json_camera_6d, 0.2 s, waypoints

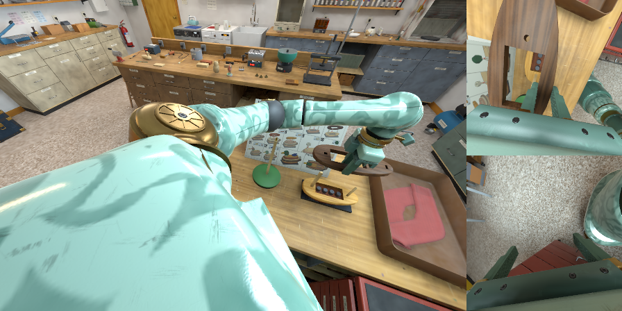R 104 797 292, -25 87 42, -25 -48 84, 110. L 373 39 514, -1 66 75, -32 71 -63, 26. Base. Head 69 48. Camera 1482, 0 -66 -75
{"right": {"position": [0.104, 0.797, 0.292], "rotation": [-0.934, -0.110, -0.339, -0.250, -0.477, 0.843], "gripper": 0.110}, "left": {"position": [0.373, 0.039, 0.514], "rotation": [0.947, 0.247, -0.205, -0.321, 0.709, -0.629], "gripper": 0.026}, "base": [0.000, 0.000, 0.000], "head": [1.207, 0.846]}

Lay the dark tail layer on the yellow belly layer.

{"right": {"position": [0.104, 0.797, 0.292], "rotation": [-0.934, -0.110, -0.339, -0.249, -0.477, 0.843], "gripper": 0.110}, "left": {"position": [0.385, 0.073, 0.525], "rotation": [0.946, 0.245, -0.213, -0.324, 0.709, -0.627], "gripper": 0.000}, "base": [0.000, 0.000, 0.000], "head": [1.206, 0.846]}
